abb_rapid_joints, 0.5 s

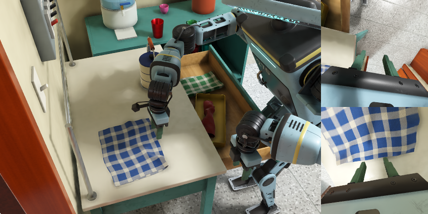R joints 116 1 -95 59 -94 82 -124, 608 14 193, 9 0 -100, 3 -100 0, 50. L joints 143 69 -115 123 97 -84 -130, 417 332 263, 0 0 -100, 3 100 0, 50. Torso joints 389. Base. Camera 836 843 1145, -21 -69 -69, -95 32 -3
T_ROB_R: MoveAbsJ [115.6,1.1,-95.0,58.5,-94.1,81.6,-123.7], vmax, fine, tool0;
T_ROB_R: g_MoveTo 50.2;
T_ROB_L: MoveAbsJ [143.2,69.2,-114.5,123.0,96.5,-84.3,-129.8], vmax, fine, tool0;
T_ROB_L: g_MoveTo 50.0;
Set_torso [389.2];
Set_base [0.0,0.0,0.0];

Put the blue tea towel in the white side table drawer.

T_ROB_R: MoveAbsJ [112.4,-4.7,-95.6,44.4,-95.0,78.5,-130.5], vmax, fine, tool0;
